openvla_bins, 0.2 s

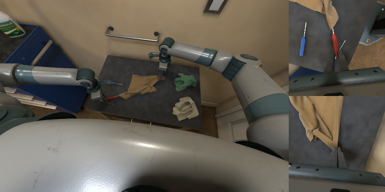R 122 -158 802, 0 41 91, 18 -90 40, 2. L -269 22 725, 0 41 91, 28 87 -40, 14. Base. Camera 1471, 0 -41 -91

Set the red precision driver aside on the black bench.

128 128 128 128 128 128 6 121 113 135 128 137 147 20 128 128 128
